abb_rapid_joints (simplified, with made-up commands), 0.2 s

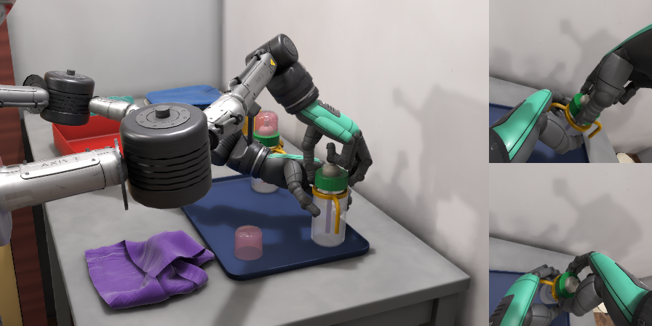R joints 110 8 -85 58 55 -88 77, 712 -35 124, 0 1 -100, 89 -46 0, 46, tips 15 14 124, 24 74 125, 6 76 125, -10 40 61, -21 40 55. L joints 91 32 -87 81 45 -16 109, 711 -35 70, 16 -89 -44, -98 -18 0, 50, tips 15 -12 124, 21 -76 125, 4 -78 125, -12 -76 121, -27 -74 110. Torso joints 133. Base. Camera 217 -855 530, 35 86 -38, 93 -38 1
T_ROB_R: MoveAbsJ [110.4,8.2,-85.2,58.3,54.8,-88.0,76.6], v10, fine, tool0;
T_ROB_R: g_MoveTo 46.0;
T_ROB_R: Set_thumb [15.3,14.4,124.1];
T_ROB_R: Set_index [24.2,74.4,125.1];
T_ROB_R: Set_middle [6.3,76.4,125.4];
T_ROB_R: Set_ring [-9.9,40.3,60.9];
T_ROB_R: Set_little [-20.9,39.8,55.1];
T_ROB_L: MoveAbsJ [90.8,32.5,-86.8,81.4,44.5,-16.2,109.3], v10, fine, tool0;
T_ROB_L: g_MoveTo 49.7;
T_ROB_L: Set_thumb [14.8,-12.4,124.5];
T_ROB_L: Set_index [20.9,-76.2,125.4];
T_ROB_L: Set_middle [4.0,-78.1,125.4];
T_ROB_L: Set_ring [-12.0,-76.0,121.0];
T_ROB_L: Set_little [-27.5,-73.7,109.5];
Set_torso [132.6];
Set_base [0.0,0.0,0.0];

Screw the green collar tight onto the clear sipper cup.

T_ROB_R: MoveAbsJ [111.0,-4.1,-85.4,39.7,52.7,-97.3,88.4], v400, fine, tool0;
T_ROB_R: g_MoveTo 30.9;
T_ROB_R: Set_thumb [15.9,32.8,121.1];
T_ROB_R: Set_index [23.2,64.8,123.2];
T_ROB_R: Set_middle [6.2,64.8,122.3];
T_ROB_R: Set_ring [-9.9,40.4,58.6];
T_ROB_R: Set_little [-20.9,39.3,54.3];
T_ROB_L: MoveAbsJ [90.9,32.4,-87.0,81.3,44.9,-16.2,109.2], v20, fine, tool0;
T_ROB_L: g_MoveTo 35.1;
T_ROB_L: Set_thumb [16.0,-43.5,118.3];
T_ROB_L: Set_index [20.2,-61.2,122.6];
T_ROB_L: Set_middle [4.1,-68.1,123.2];
T_ROB_L: Set_ring [-13.0,-73.0,121.0];
T_ROB_L: Set_little [-27.4,-73.5,109.5];
Set_base [0.0,-0.1,0.0];
